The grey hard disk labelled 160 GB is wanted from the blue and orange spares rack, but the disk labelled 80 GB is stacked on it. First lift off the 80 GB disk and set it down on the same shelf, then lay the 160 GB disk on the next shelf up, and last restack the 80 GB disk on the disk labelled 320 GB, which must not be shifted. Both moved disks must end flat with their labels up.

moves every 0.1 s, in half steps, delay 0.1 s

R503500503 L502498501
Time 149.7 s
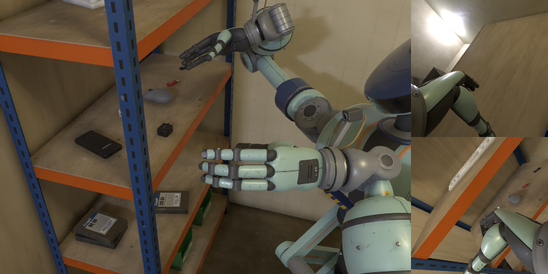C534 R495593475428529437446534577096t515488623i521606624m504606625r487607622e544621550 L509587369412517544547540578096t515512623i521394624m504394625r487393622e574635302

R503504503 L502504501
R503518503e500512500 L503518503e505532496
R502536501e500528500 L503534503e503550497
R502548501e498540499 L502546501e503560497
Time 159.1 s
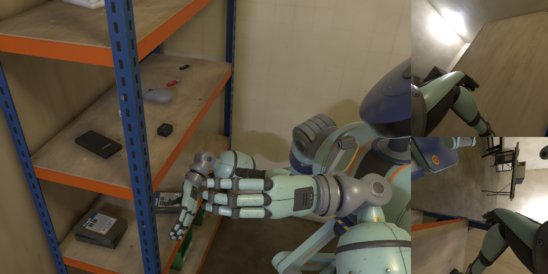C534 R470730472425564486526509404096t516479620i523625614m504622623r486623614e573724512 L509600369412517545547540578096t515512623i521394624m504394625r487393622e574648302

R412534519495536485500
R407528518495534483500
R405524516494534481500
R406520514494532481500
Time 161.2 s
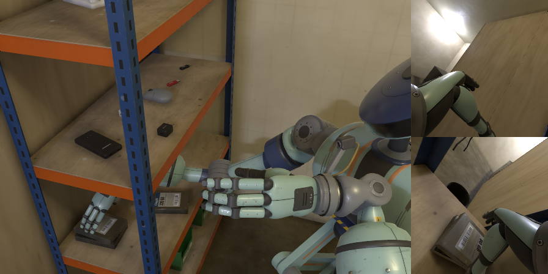C534 R414739484470594516463503407096t516479620i523625614m504622622r486623614e515702495 L509600369412517545547540578096t515512623i521394624m504394625r487393622e574648302

R502532499
R504526501
R504520501
R504510499
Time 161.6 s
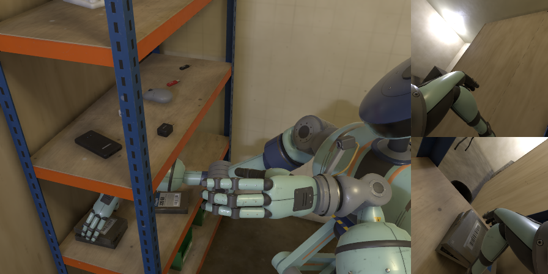C534 R414746483470594515463504407096t516479620i523625614m504622622r486623614e515703494 L509600369412517545547540578096t515512623i521394624m504394625r487393622e574648302

hold
hold
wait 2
Rt500504502m500492502r501492504
Rt499516505m500485505r501486506
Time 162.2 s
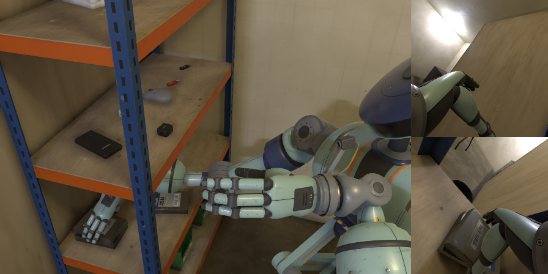C534 R414748483470594515464504407096t516479620i523625614m504622622r486623614e515703494 L509600369412517545547540578096t515512623i521394624m504394625r487393622e574648302

Rt498521505m500485504r500486506
Rt498529505m499485503r498485505
Rt497524503m499485502r498485504
Rr498485503
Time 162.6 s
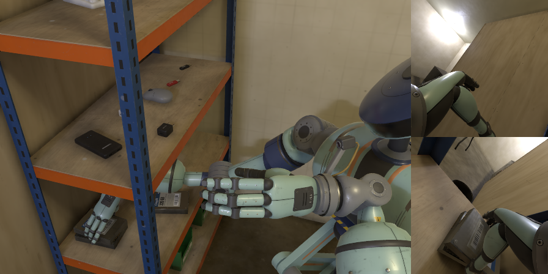C534 R414748483470594515464504407096t514496624i523625614m503609626r486609621e515703494 L509600369412517545547540578096t515512623i521394624m504394625r487393622e574648302

Rt498519502r499485503
Rt496519502r500485503
Rt493521502
Rt488522501
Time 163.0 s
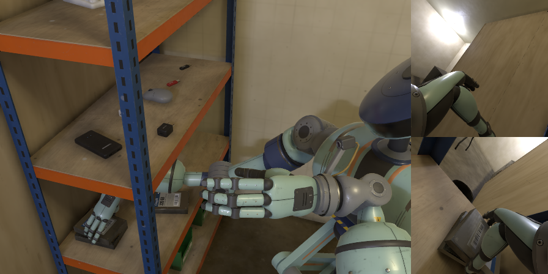C534 R414748483470594516464504407096t515496625i523625614m501607627r483606622e515703494 L509600369412517545547540578096t515512623i521394624m504394625r487393622e574648302

Rt486524501
hold
hold
hold
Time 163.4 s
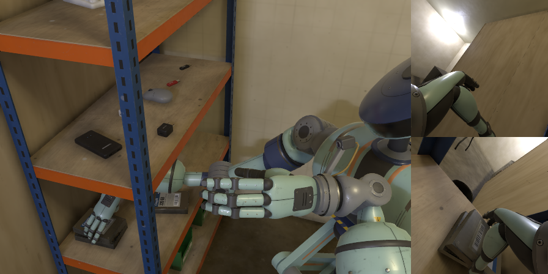C534 R414748483470594515463504407096t506494624i523625614m501607627r483607622e515703494 L509600369412517545547540578096t515512623i521394624m504394625r487393622e574648302

R504496499
R504494499
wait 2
R504488499
R504480499
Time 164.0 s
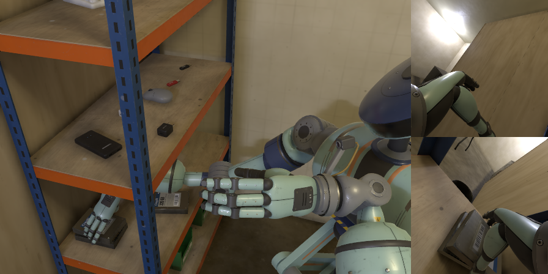C534 R414748483470594515463503407096t504494623i523625614m501607627r483607622e515703494 L508600369412517545547540578096t515512623i521394624m504394625r487393622e574648302

R502474501
R502472501
R504478501
hold
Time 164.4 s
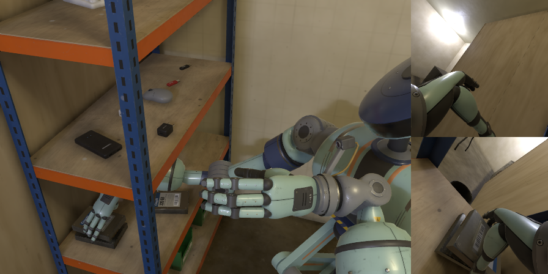C534 R414744483471594515464504407096t504494623i523625614m501607627r483607622e515703495 L508600369412517545547540578096t515512623i521394624m504394625r487393622e574648302

hold
hold
R523492499498494501500
R546490499498490501500e518520499
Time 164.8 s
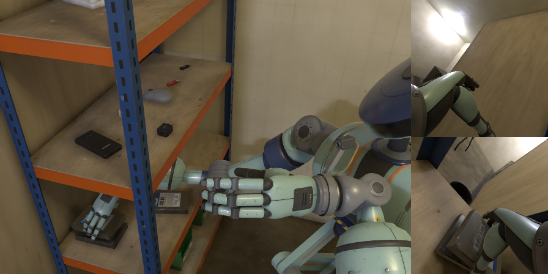C534 R414743483470594515464504407096t504494623i523625614m501607627r483607622e515702495 L508600369412517545547540578096t515512623i521394624m504394625r487393622e574648302

R566492499501486502500
R580494496501482502500
R594496499500478500500
R602496498500476500500
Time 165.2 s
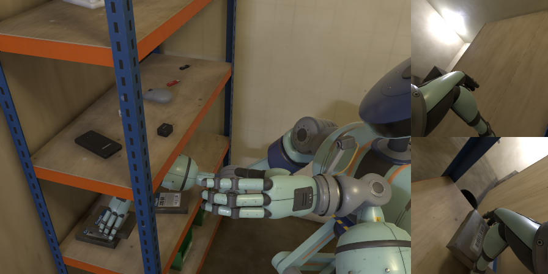C534 R429743483468594511475503403096t504494623i523625614m501607627r483607622e525710498 L508600369412517545547540578096t515512623i521394624m504394625r487393622e574648302

R600496499500478500500
R592498499500480500500e552526513
R581502498499482498500
R568510498499484498500
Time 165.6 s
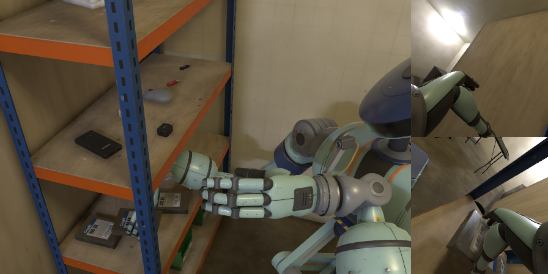C534 R449743482467594506491503400096t504494623i523625614m501607627r483607622e540718504 L509600369412517545547540578096t515512623i521394624m504394625r487393622e574648302

R552522499500488500500
R537534499500492500500
R521538500
R508534500500498500500
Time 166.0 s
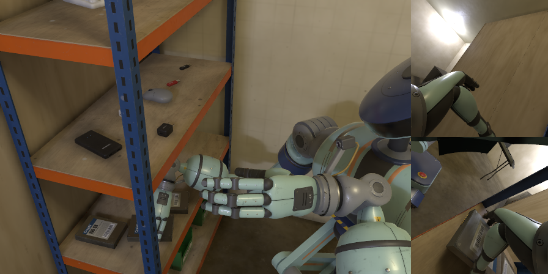C534 R459749482467594504499504400096t504494623i523625614m501607627r483607622e549721506 L509600369412517545547540578096t515512623i521394624m504394625r487393622e574648302

R504524501
R502514501
R502506499
hold
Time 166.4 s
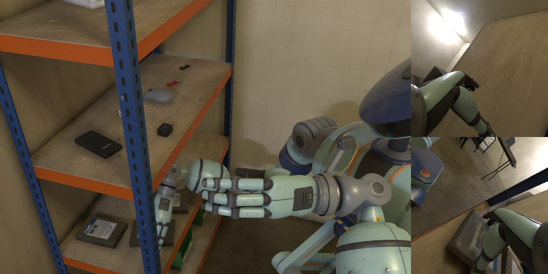C534 R459754482467594504499504400096t504494623i523625614m501607627r483607622e551722506 L509600369412517545547540578096t515512623i521394624m504394625r487393622e574648302

hold
hold
Rt515486497m500513496r498514494
Rt514479493m500515495r497514494
Rt514477491m500515495r496514494
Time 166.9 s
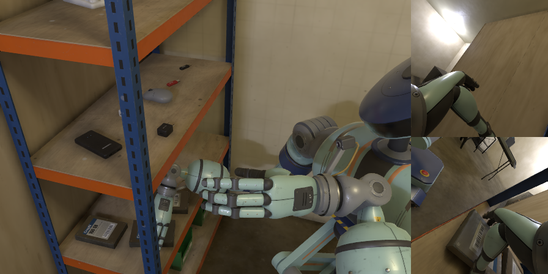C534 R459755482467594503499503400096t506493624i523625614m501609627r483608621e551722506 L509600369412517545547540578096t515512623i521394624m504394625r487393622e574648302

R502500501t507486493m501510497r500511495
Rt500500501m502502500r503505498
Rt496507504m502498501r505501500
Rr504498501
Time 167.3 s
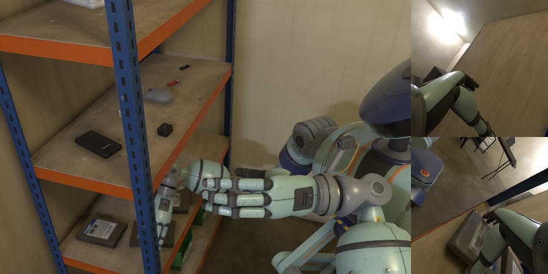C534 R459755482467594504499504400096t521473617i523625614m502625622r481625614e551722506 L509600369412517545547540578096t515512623i521394624m504394625r487393622e574648302

Rt497501500m501498500
hold
Rr501500500
hold
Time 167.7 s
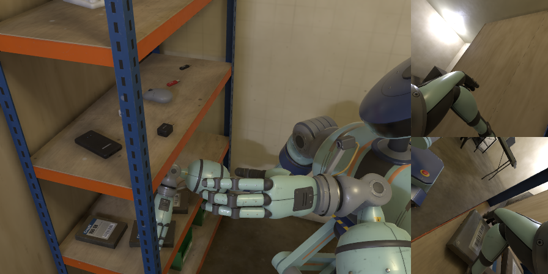C534 R459755482467594504499504400096t516479620i523625614m504621623r485623615e551722506 L509600369412517545547540578096t515512623i521394624m504394625r487393622e574648302

hold
hold
hold
R500500500
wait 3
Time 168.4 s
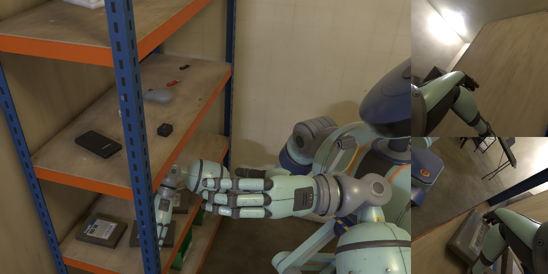C534 R459755482467594504499504400096t516480620i523625614m504622622r486623615e551722506 L509600369412517545547540578096t515512623i521394624m504394625r487393622e574648302

R502480501
R502460501
R498450501e474492497
R492452500
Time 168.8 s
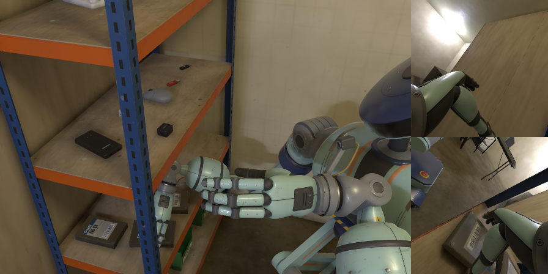C534 R459750482467594504499504400096t516480620i523625614m504622622r486623615e551722506 L509600369412517545547540578096t515512623i521394624m504394625r487393622e574648302

R482462501499504498500
R469474501500506500500
R452488502498508501500
R436494503498512501500
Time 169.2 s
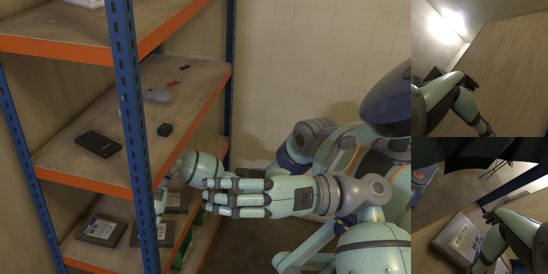C534 R454743482467594505496503400096t516480620i523625614m504622622r486623615e545720506 L509600369412517545547540578096t515512623i521394624m504394625r487393622e574648302

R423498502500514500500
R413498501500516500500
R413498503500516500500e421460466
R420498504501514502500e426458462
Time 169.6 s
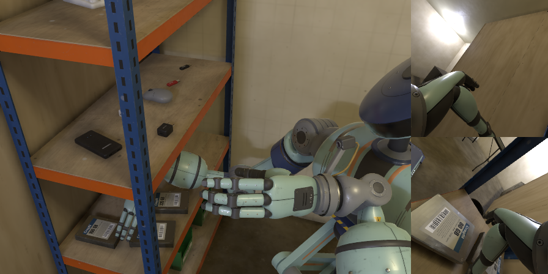C534 R436743483468595508486503401096t516480620i523625614m504622622r486623615e532714503 L509600369412517545547540578096t515512623i521394624m504394625r487393622e574648302

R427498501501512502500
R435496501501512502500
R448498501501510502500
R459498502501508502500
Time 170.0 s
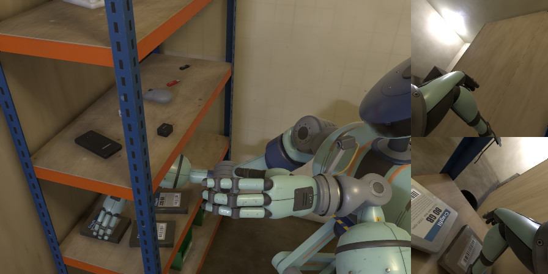C534 R420743483469594511477504403096t516480620i523625614m504622622r486623615e519705498 L509600369412517545547540578096t515512623i521394624m504394625r487393622e574648302

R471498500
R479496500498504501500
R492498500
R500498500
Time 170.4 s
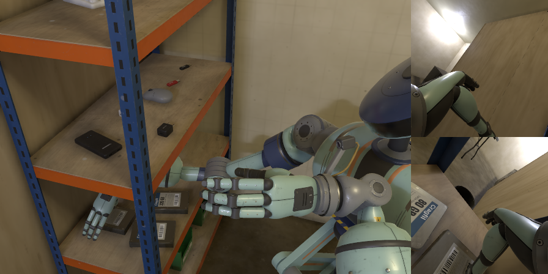C534 R413743483469594511473503404096t516480620i523625614m504622622r486623615e513699495 L509600369412517545547540578096t515512623i521394624m504394625r487393622e574648302

hold
hold
R509498516
R516498533
R520496544
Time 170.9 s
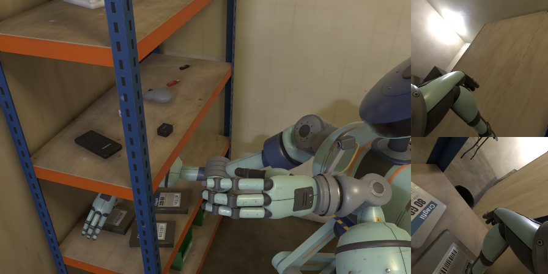C534 R414743484469594512473503404096t516480620i523625614m504622622r486623615e513699496 L509600369412517545547540578096t515512623i521394624m504394625r487393622e574648302

R523496547
R522498544
R517498537500502500500
R513498529
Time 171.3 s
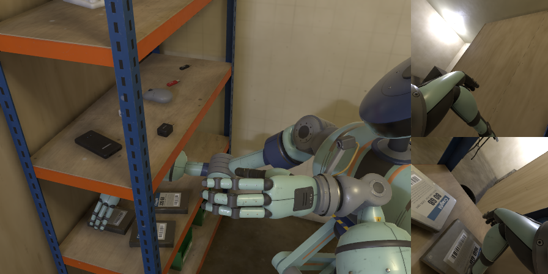C534 R418743494469594511473503404096t516480620i523625614m504622622r486623615e516700502 L509600369412517545547540578096t515512623i521394624m504394625r487393622e574648302

R511498522
hold
R505498503
hold
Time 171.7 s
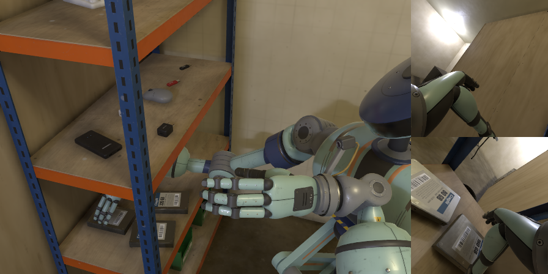C534 R419743499469594512472503404096t516480620i523625614m504622622r486623615e517700504 L509600369412517545547540578096t515512623i521394624m504394625r487393622e574648302

hold
R504516499
R506534498
R506544500e489502478
R504540501e487498479
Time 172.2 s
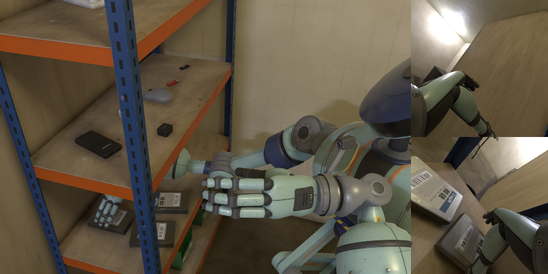C534 R419747499469594512472503404096t516480620i523625614m504622622r486623615e518701504 L509600369412517545547540578096t515512623i521394624m504394625r487393622e574648302

R505530496e487494483
R504520499
R504510501
hold
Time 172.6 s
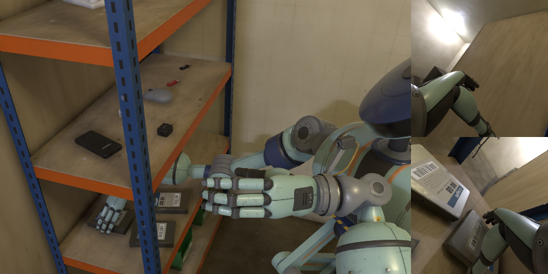C534 R420754498469594512472503404096t516480620i523625614m504622622r486623615e517702502 L509600369412517545547540578096t515512623i521394624m504394625r487393622e574648302

hold
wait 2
Rt500501501m500491503r501492504
Rt499512505m500485505r501486506
Rt498517504m500485504r500486506
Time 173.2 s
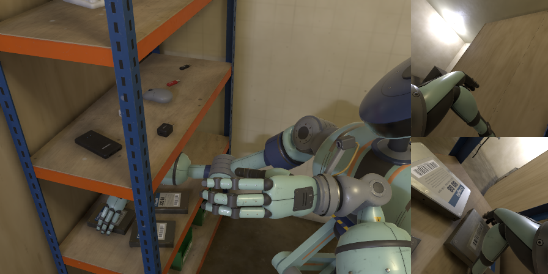C534 R420754499469594512472503404096t516480620i523625614m504620623r486622616e517702502 L509600369412517545547540578096t515512623i521394624m504394625r487393622e574648302

Rt498528505m499485503r498485505
Rt499527503m499485502r499485504
Rt497529502m499485502r499485503
Rt495528502r500485503
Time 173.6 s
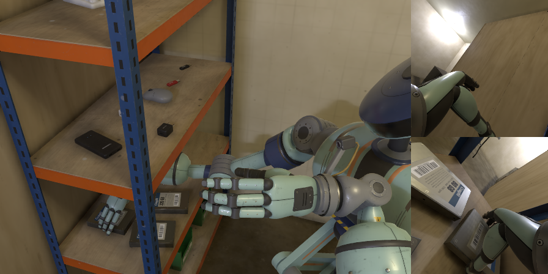C534 R420754499469594512473503404096t515496624i523625614m502608627r485607622e517702502 L509600369412517545547540578096t515512623i521394624m504394625r487393622e574648302

Rt493528502m500485502r500485503
Rt491529501
Rt490529501
Rt489530500m502484502
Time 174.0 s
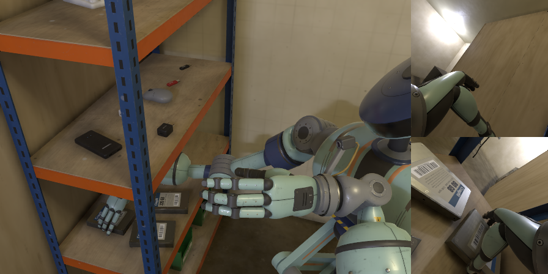C534 R420754499470594512472503404096t512496625i523625614m501608627r483607622e517702502 L509600369412517545547540578096t515512623i521394624m504394625r487393622e574648302

hold
hold
hold
hold
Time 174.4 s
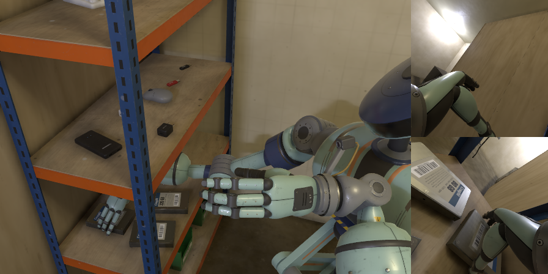C534 R420755499469594512472503404096t507497624i523625614m500609627r482608622e517702502 L509600369412517545547540578096t515512623i521394624m504394625r487393622e574648302

R504494499
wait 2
R504478499
R504464499
R502454499501500502500
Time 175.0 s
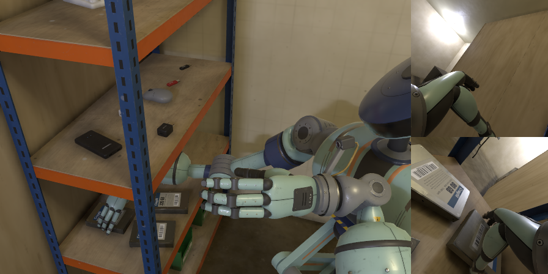C534 R420752499470595512472503404096t507497624i523625614m501609627r483608622e518702502 L508600369412517545547540578096t515512623i521394624m504394625r487393622e574648302

R504454499
R504468499
hold
R504494499
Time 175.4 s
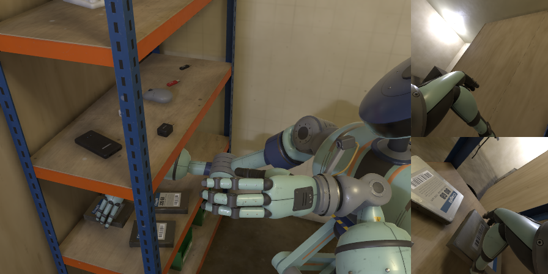C534 R420746498469594512472503404096t506497624i523625614m501609627r483608622e518701503 L509600369412517545547540578096t515512623i521394624m504394625r487393622e574648302

hold
R506492500
R525480505497510503500
R547466509493522504500
R568466517491528505500e567554507
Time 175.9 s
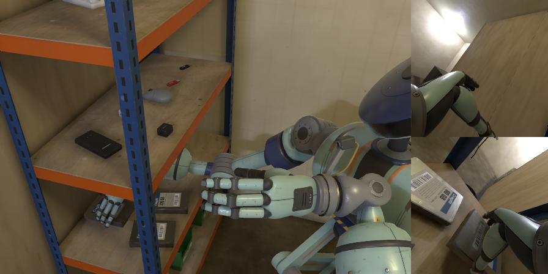C534 R421744499469594512470502405096t506497624i523625614m501609627r483608622e520703504 L508600369412517545547540578096t515512623i521394624m504394625r487393622e574648302

R579472526492528507500e575554505
R590480533495528504500e581550507
R598484541497528503500e585546505
R605490541499526502500
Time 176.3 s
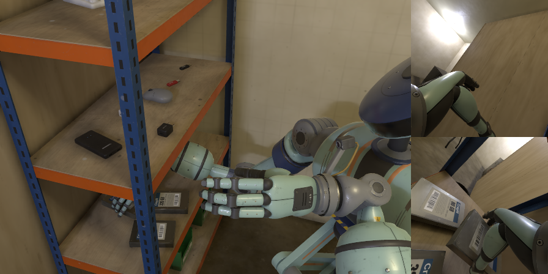C534 R437739504468594514450496413096t506497624i523625614m501609627r483608622e539716507 L508600369412517545547540578096t515512623i521394624m504394625r487393622e574648302

R605496537501524502500
R603498536501522502500
R603498538502520501500
R601492544502520501500
